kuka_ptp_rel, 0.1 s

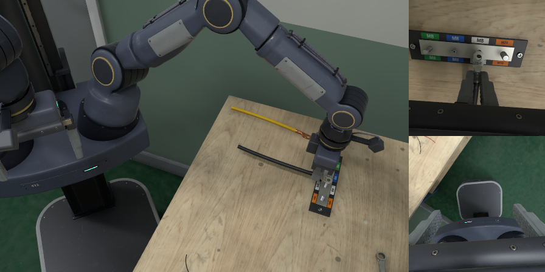R joints -45 23 -2 83 -14 87 45, 378 3 303, 0 0 -100, 0 -100 0, 110. L joints 32 38 -15 69 -6 63 4, 436 565 48, -4 -4 -100, 70 -71 0, 9. Torso joints 516. Camera 842 101 796, -62 26 -74, 39 92 0

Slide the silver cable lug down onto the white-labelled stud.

L: GRIP(0.0)
